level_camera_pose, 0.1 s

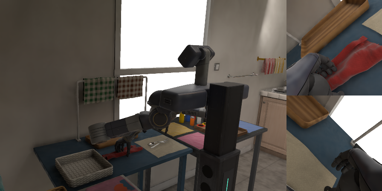R 177 654 1693, -1 100 1, -73 -2 68, 48, tips 15 16 124, 21 78 126, 4 78 125, -13 78 121, -27 80 109. L -92 691 1375, 0 100 2, 60 2 -80, 49, tips 15 -15 124, 21 -79 125, 4 -79 125, -13 -79 122, -28 -81 109. Base. Camera 706, 1 22 98, 100 -4 0
R544664673499600501427498568048t500500500i500500500m500500500r500500500l500500500 L477673594500600502560502420049t500500500i500500500m500500500r500500500l500500500 B500500500

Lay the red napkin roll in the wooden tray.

R544663673499600501427498568048i500499500l500499500 L477673594500600502560501420049m500499500
